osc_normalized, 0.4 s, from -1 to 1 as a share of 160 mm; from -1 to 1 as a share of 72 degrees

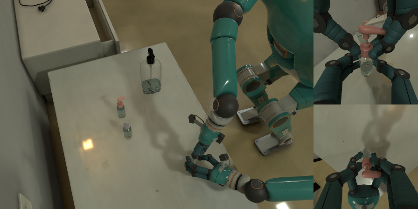R 601 229 546, 31 7 -95, -78 -55 -29, 11, tips 0 -15 144, 12 16 146, -12 12 146. L 616 228 505, 53 -80 -26, -82 -42 -38, 22, tips 0 22 144, 12 -16 145, -12 -17 146. Camera 886 600 1455, -20 -55 -81, -94 35 0

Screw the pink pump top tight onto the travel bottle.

[0.000, 0.000, 0.000, 0.000, 0.000, 0.000, 1.00, 0.000, 0.013, -0.009, 0.000, -0.013, -0.011, 0.000, -0.013, -0.006, 0.000, 0.000, -0.003, 0.000, 0.000, 0.000, 0.89, 0.000, 0.000, 0.000, 0.000, 0.000, 0.000, 0.000, 0.000, 0.000]
